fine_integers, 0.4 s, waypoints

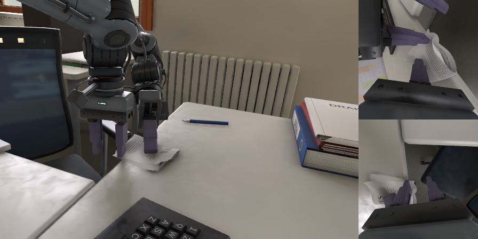R 381 -74 15, 2 -1 -100, -100 -2 -2, 42. L 463 -44 17, 28 -76 -59, -20 56 -81, 0. Base. Camera 599 -557 291, -14 92 -36, 98 18 7
38096,-7448,1535,-22412,21876,-287,4239,46307,-4398,1677,-4679,26262,-13303,0,0,0,0

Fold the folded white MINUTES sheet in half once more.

37428,-7219,1341,-22443,21888,-257,4220,46343,-4275,1506,-4718,26273,-13207,0,-7,-8,-6
